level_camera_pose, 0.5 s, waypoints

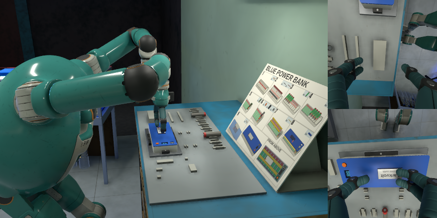R -18 423 1029, 0 100 -5, -13 5 99, 54, tips 0 -35 133, 12 36 135, -12 36 135. L -69 383 1263, 0 100 0, -99 0 -13, 86, tips 0 52 146, 12 -51 147, -12 -51 147. Base. Camera 481, -1 32 95, 100 2 0
R495606507500600495487505599054t500500500i500500500m500500500 L483596566500600500401500487086t500500500i500500500m500500500 B500500500

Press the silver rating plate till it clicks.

R496608503501600492487508599055t500499501i500499500m500499500 L483596566500600500401500487087t500501500i500499500
